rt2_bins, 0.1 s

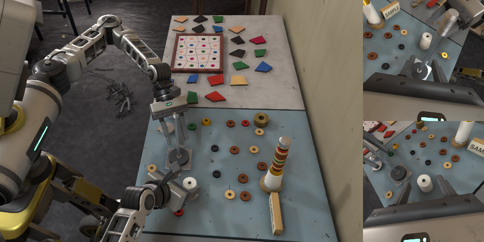R 453 23 91, 41 64 -64, 84 -54 0, 67. L 415 160 116, 32 -69 -65, -91 -41 0, 43. Base. Camera 535 -427 848, -12 66 -74, 99 11 -5

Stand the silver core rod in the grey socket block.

0 128 128 128 128 128 128 99 128 128 128 128 128 128 82 128 128 128
